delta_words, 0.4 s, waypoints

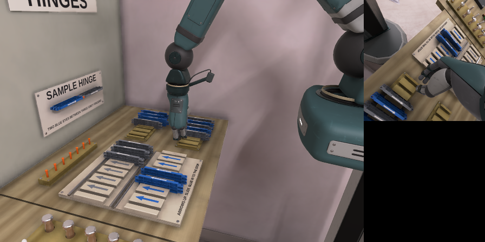R 19 340 684, 15 80 58, -20 60 -77, 14, tips 15 32 124, 23 61 125, 6 61 125. Base. Camera 414, 2 41 91, 100 -4 0

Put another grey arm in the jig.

R right 23 down 13 away 77 cw 1 open 1t500500500i500500500m500501500 B500500500
